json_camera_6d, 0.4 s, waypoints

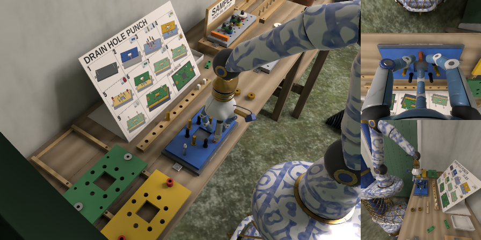R 109 33 921, -2 67 74, -91 30 -30, 27, tips 0 -21 146, 18 11 147, -19 11 147. Base. Camera 768, 2 -67 -75
{"arm": {"position": [0.109, 0.033, 0.921], "rotation": [0.425, 0.680, -0.598, -0.905, 0.304, -0.297], "gripper": 0.027, "thumb": [0.000, -0.021, 0.146], "index": [0.018, 0.011, 0.147], "middle": [-0.019, 0.011, 0.147]}, "base": [0.000, 0.000, 0.000]}

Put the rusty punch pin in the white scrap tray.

{"arm": {"position": [0.109, 0.044, 0.934], "rotation": [0.425, 0.680, -0.597, -0.905, 0.304, -0.297], "gripper": 0.009, "thumb": [0.000, -0.012, 0.142], "index": [0.005, 0.003, 0.140], "middle": [-0.006, 0.003, 0.140]}, "base": [0.000, 0.000, 0.000]}
